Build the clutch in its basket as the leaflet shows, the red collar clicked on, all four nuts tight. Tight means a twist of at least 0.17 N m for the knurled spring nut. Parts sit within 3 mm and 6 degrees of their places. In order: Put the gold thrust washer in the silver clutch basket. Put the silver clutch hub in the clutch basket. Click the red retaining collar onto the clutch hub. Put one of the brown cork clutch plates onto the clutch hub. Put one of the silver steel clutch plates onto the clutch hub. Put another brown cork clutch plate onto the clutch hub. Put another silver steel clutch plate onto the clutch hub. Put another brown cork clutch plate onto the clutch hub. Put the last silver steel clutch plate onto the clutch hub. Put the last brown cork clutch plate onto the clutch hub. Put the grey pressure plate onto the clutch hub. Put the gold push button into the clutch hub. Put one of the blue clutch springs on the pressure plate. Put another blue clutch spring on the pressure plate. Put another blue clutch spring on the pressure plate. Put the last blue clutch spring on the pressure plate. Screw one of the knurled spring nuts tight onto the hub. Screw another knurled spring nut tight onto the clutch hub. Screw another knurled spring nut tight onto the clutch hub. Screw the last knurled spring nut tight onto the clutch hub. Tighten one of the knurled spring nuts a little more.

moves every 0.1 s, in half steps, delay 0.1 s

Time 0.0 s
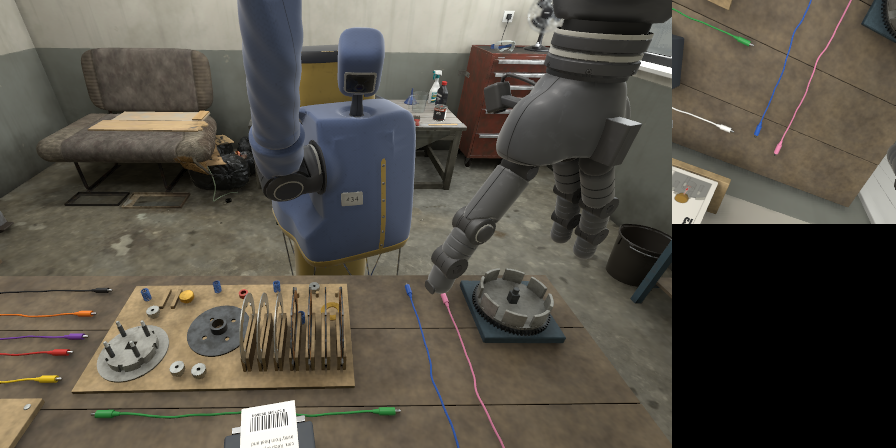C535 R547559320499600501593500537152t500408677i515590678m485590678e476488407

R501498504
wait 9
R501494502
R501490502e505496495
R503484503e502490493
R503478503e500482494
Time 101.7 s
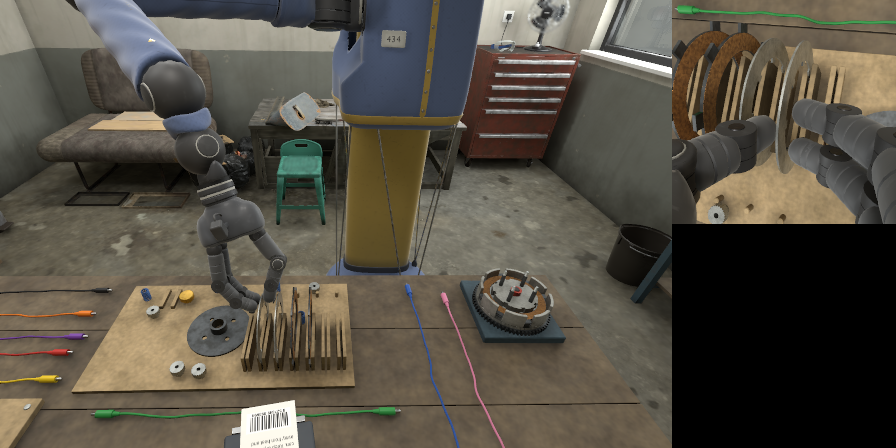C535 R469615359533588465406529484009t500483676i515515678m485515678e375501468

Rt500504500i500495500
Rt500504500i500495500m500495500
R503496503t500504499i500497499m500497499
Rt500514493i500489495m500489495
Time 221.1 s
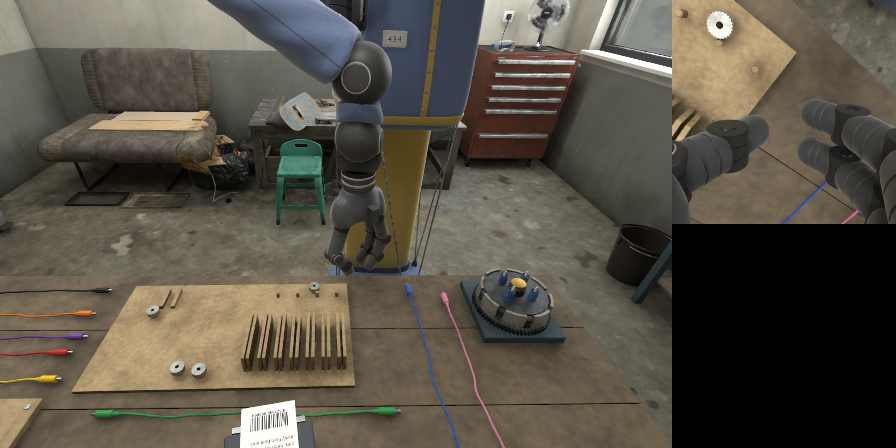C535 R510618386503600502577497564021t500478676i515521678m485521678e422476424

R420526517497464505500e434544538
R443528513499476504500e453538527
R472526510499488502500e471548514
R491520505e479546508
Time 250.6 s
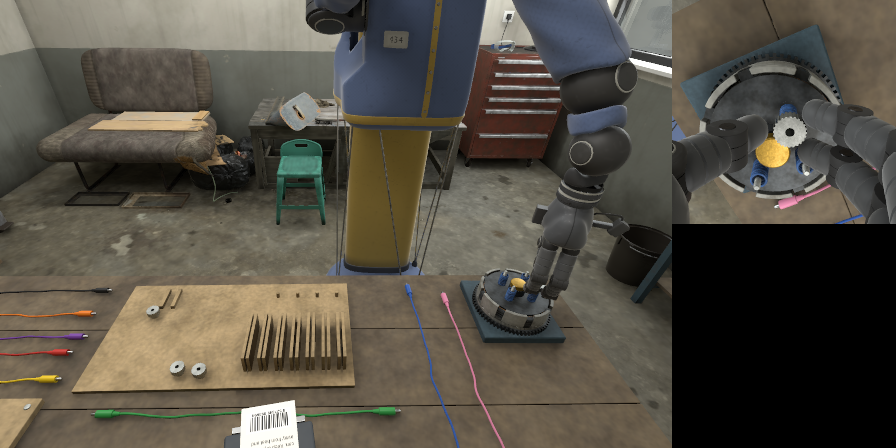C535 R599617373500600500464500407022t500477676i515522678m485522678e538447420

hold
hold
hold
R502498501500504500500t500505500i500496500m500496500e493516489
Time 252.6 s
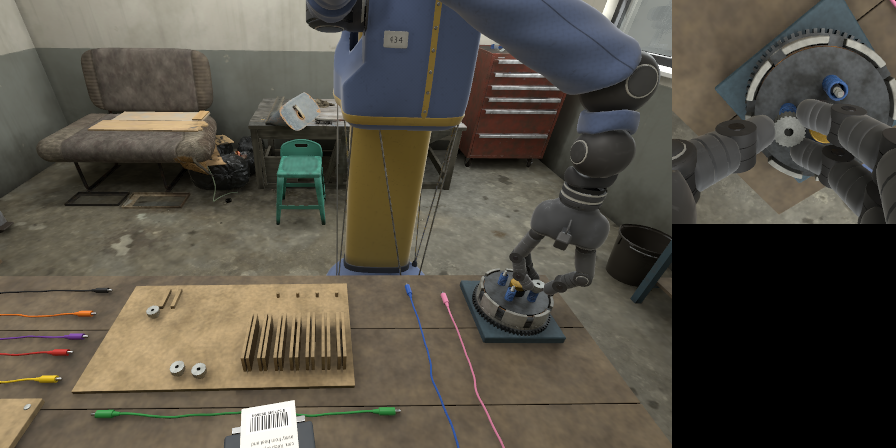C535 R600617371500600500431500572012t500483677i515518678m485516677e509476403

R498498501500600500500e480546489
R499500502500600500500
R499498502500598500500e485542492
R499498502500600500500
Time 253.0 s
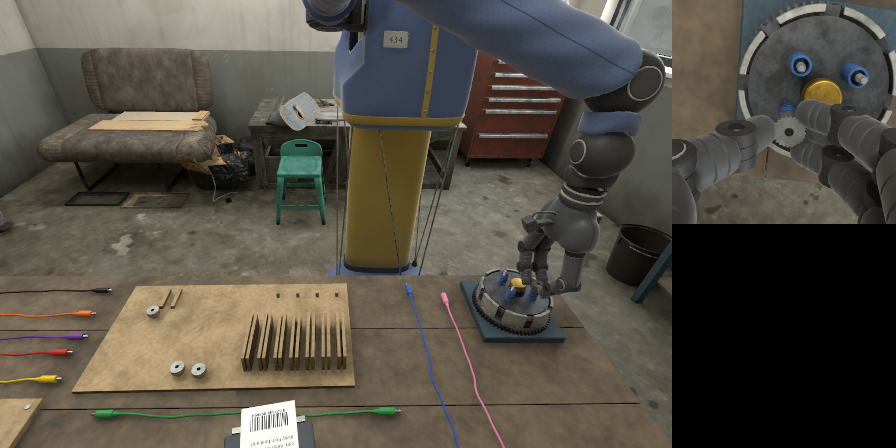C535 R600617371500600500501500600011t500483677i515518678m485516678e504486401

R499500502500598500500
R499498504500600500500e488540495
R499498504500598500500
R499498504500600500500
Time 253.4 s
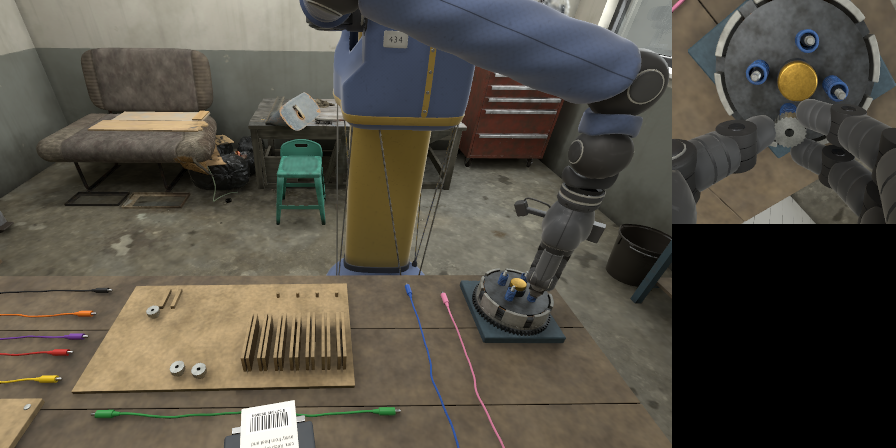C535 R599617371500600500570500572011t500483676i515518678m485516678e500494399

R500500506500598500500
R500498506500594500500e495536497
R502498506500594500500
R502500506500596500500e498530499
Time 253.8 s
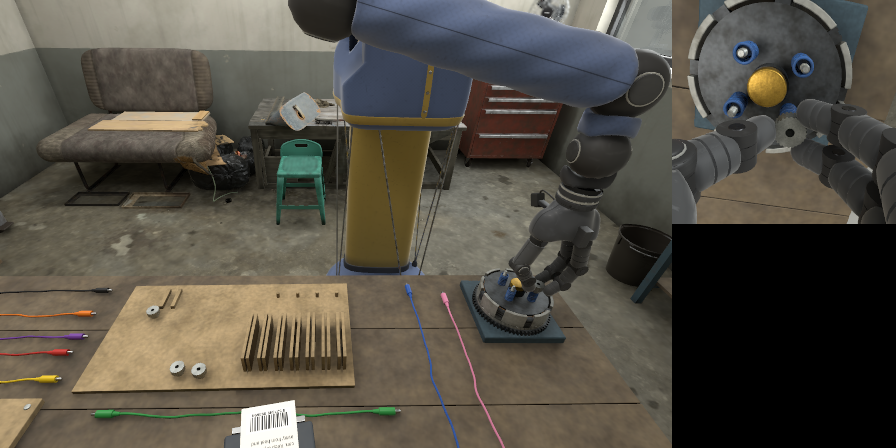C535 R599617372500600500600500505011t500484676i515518678m485516678e498503398

R502498506499594498500
R503498505500594500500
R503498505500592500500e502530499
R503498503500580500500e504492499
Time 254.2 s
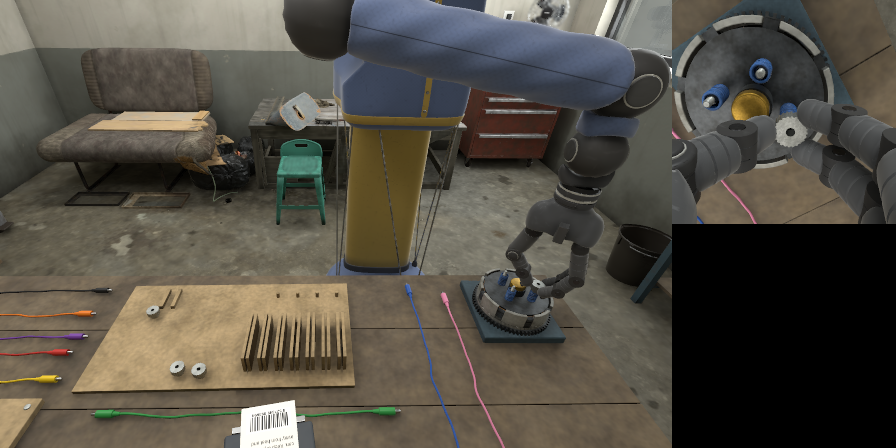C535 R599617372500600500577500437011t500484676i515518678m485516678e496510398

R505498503500566500500e513454501
R503498503500540500500e511460501
R502498501500514500500
hold
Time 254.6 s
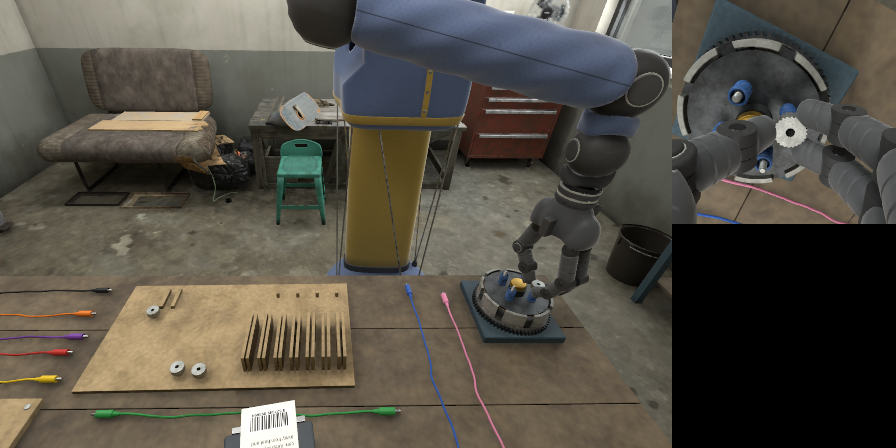C535 R599617373500600500538500408011t500484676i515518678m485516678e498504398

hold
R502498501500494500500t500506498e506492500
R502498501500486500500t500502499i500498499m500498499e504480501
R501498502500472500500t500499500i500501500m500501500
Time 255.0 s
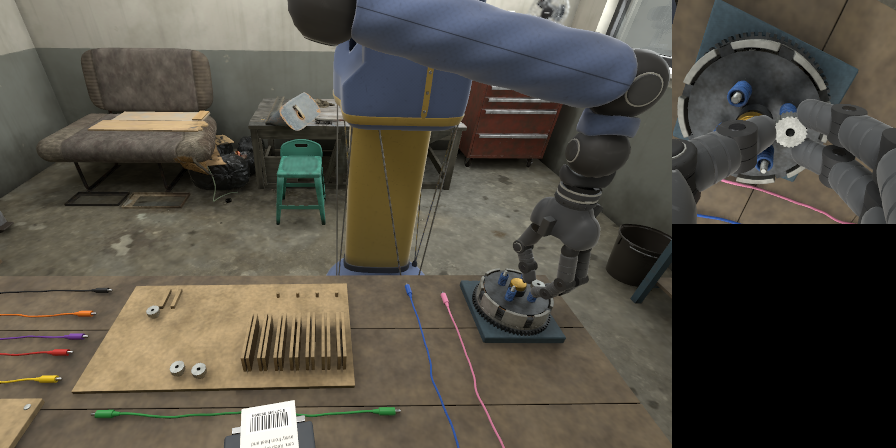C535 R599617373500600500539500408011t500484676i515518678m485516678e498503398

R501498502500456500500t500498500i500502500m500502500
R500498500498434501500t500497500i500503500m500504500e507474502
R502498499498414501500t500497500i500503500m500504500
R502496499501406502500
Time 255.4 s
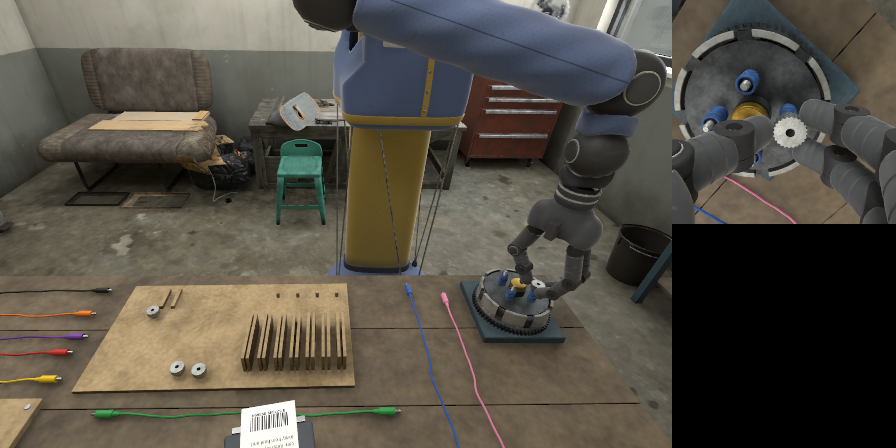C535 R599618372500600500568500426016t500481677i515521678m485518678e499498399

R502498499501406502500i500500499e514468505
R501498498500404500500t500498500i500499500
R502496499500400500500e520460507
R504496499500400500500
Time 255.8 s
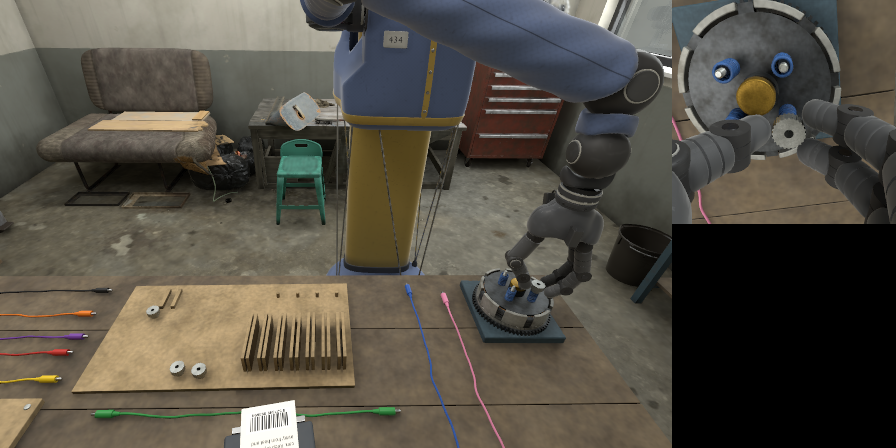C535 R599618372500600500600500491020t500479677i515522677m485521678e502490400

R504496499498400501500
R504498499498400501500e525462510
R504498501500400500500
R505496503501400502500
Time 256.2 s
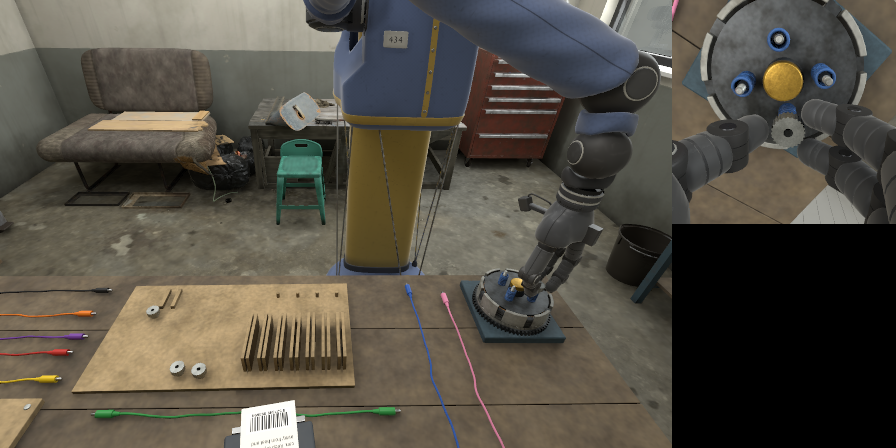C535 R599618371500600500578500563021t500477677i515521678m485521678e506480402

R505496503498400501500e535460514
R507498502498398501500
R505498503500398500500
R505498503500396500500e540460518
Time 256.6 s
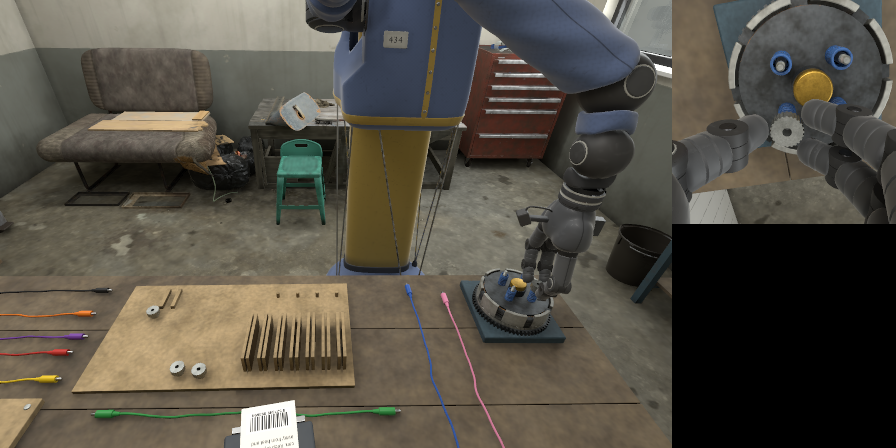C535 R600618371500600500511500599021t500477677i515521678m485521678e513470405

R503498503498396501500
R503496503498394501500
R503496505501394502500
R503496505501394502500e548466524
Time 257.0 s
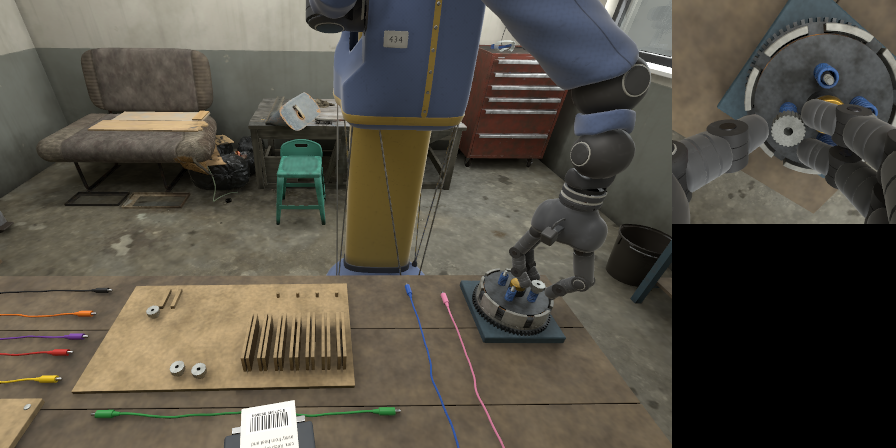C535 R600618371500600500436500577021t500477677i515521678m485521678e522460410

R502498506498396501500
R502498506498396501500e547468527
R502498506500396500500
R501496504500398500500
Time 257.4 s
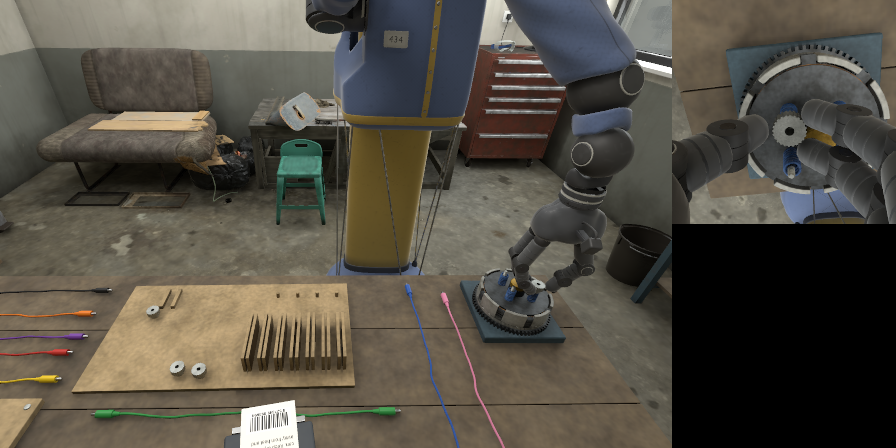C535 R600618372499600499400499506021t500477677i515522678m485521678e532452416

R499498502500402500500
R497498505500408500500e517496508
R497496505500408500500e497504497
R496496501498410501500e492508494
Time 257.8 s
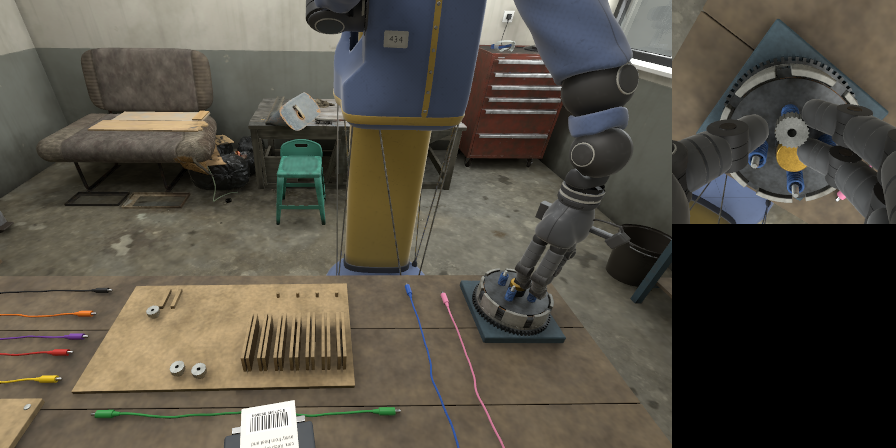C535 R600618373500600500423500436022t500477677i515522678m485521678e540447421

R496498501498418501500e484514488
R499498502501432502500e472522479
R501498502501458502500e476520481
hold
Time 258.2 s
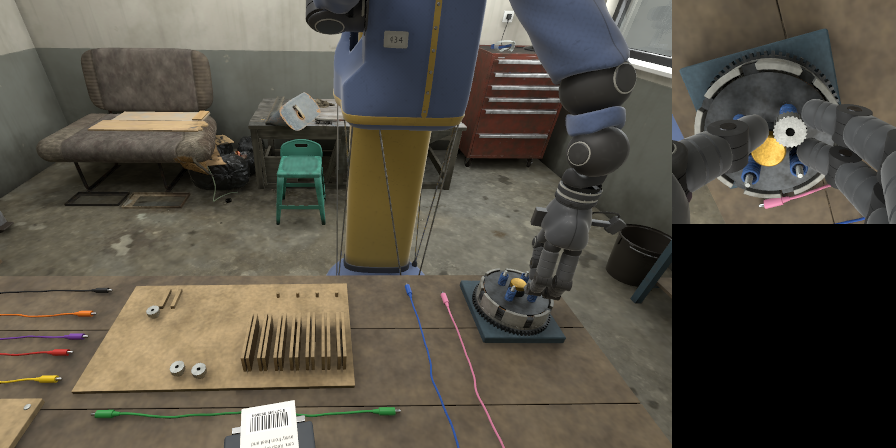C535 R599617373500600500475500403022t500477677i515522678m485521678e536448419

R501498502500498500500
hold
Rt500502500i500497500m500498500
R503498503500504500500t500505500i500495500m500496500
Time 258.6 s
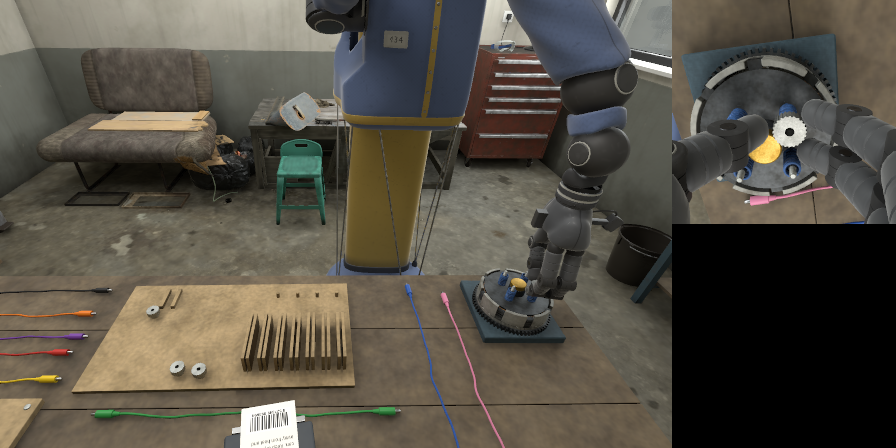C535 R599618373500600500482500402022t500477677i515522678m485521678e534449418

R502498501500508500500i500495500e486516487
R501498502500508500500t500505500i500499500m500496500e482518486
R499498502500508500500t500505500m500501500
R501498502500522500500t500502499i500497499m500499500
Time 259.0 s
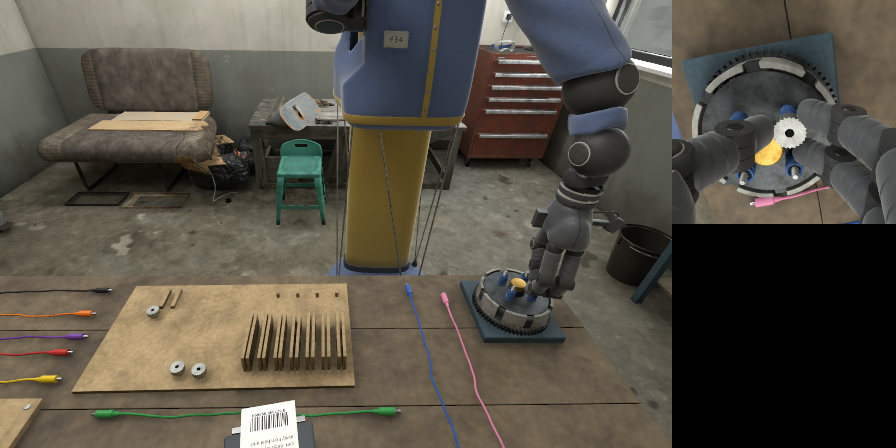C535 R599618373500600500477500403013t500482677i515519678m485517678e532451417

R502498501500542500500t500509495i500490496m500493497
R502498501500566500500t500516492i500484494m500486495
R502498501500588500500t500520491i500483494m500484494
R502498501500600500500i500484494
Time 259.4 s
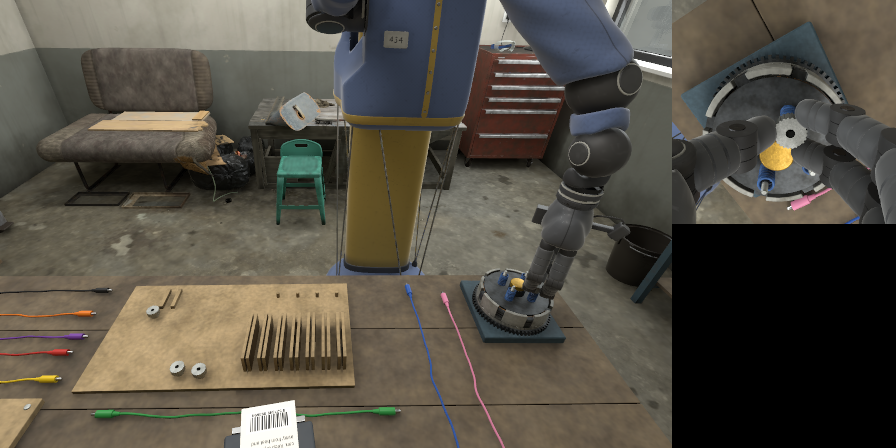C535 R599618373500600500441500420010t500484676i515516678m485516677e528454414

R502498501500604500500
R502498501500606500500m500487495e464548474
R502498499500604500500
R500498500499604498500
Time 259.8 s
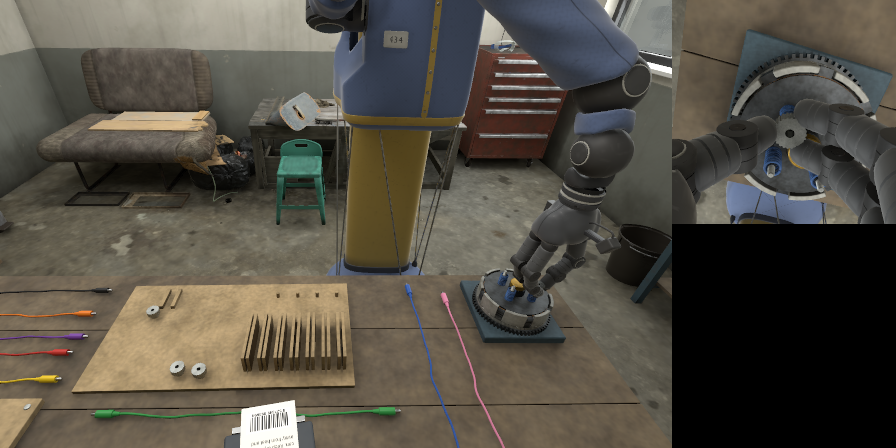C535 R600618372500600500401500487009t500484676i515516678m485515677e519463408

R500498500499604498500e470548481
R500498500500606500500
R501498502500606500500
R501498502502604499500
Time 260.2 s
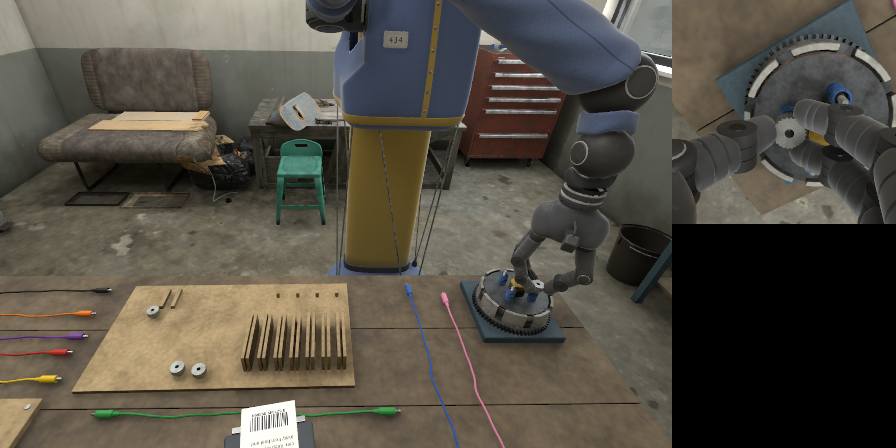C535 R600618371500600499422500562009t500484676i515516678m485515677e512473404

R499498502502600499500e480548487
R499498502500600500500
R499498502500600500500
R499498502500600500500e481548491
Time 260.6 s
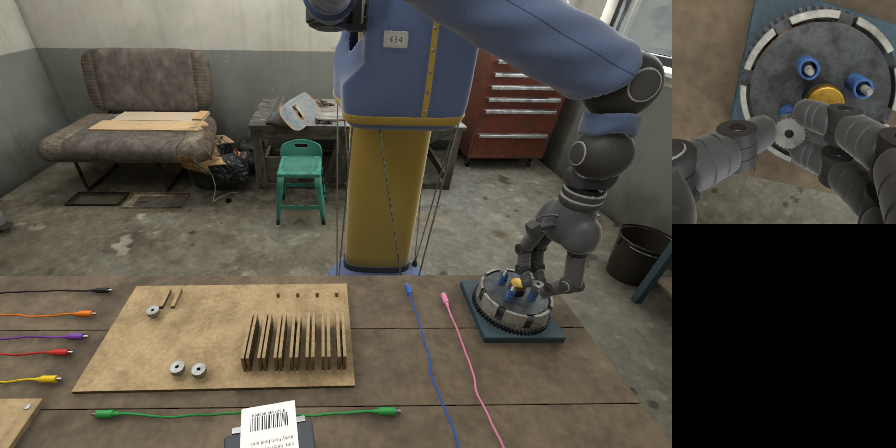C535 R600618371500600500488500599009t500484676i515515677m485515677e506483401

R499498502500600500500
R499498504500602500500e488544493
R499498504500600500500
R501498504500600500500t500518492i500486495
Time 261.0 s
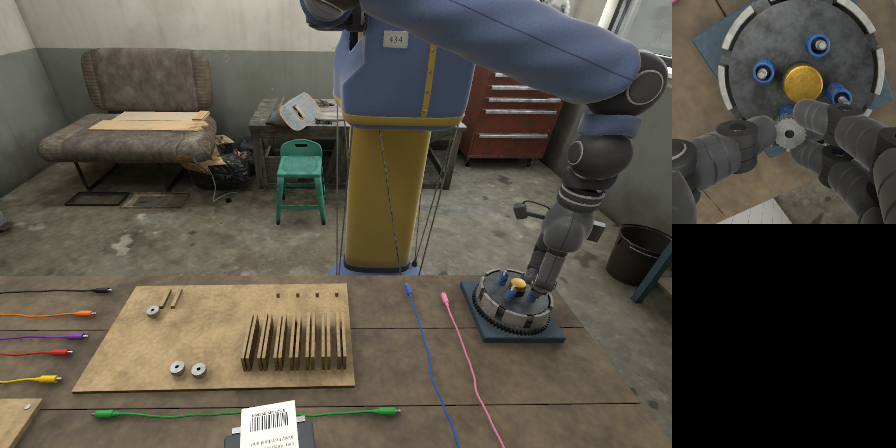C535 R599618371500600500560500580009t500484676i515516677m485516677e501492399

R499498504500598500500t500519491i500486494e491538496
R499498504500598500500t500517492i500487495m500488495
R502498506500598500500t500519491i500486494m500486494
R502498506500596500500t500516493i500488496m500488496e493532498
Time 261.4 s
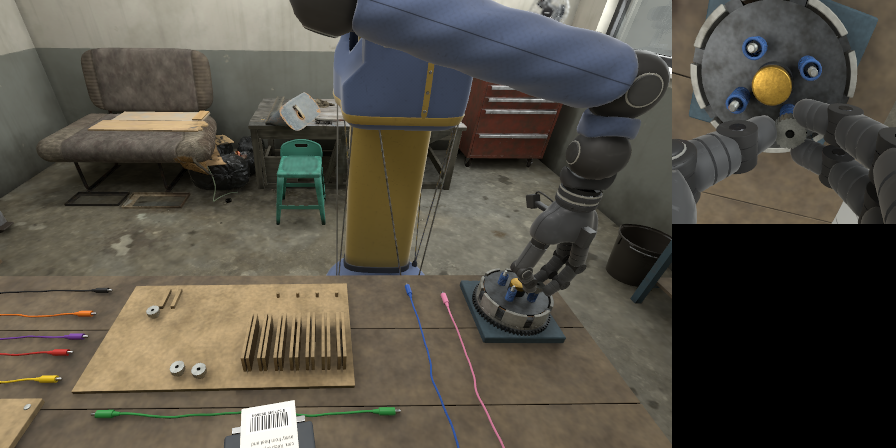C535 R599618371500600500599500517009t500484676i515516678m485516677e498501398

R502498506500596500500t500515494i500489496m500489496
R502498506500596500500t500518492i500486495m500486495
R503498503500594500500t500519491i500485494m500485494
R503500503500596500500e501532498
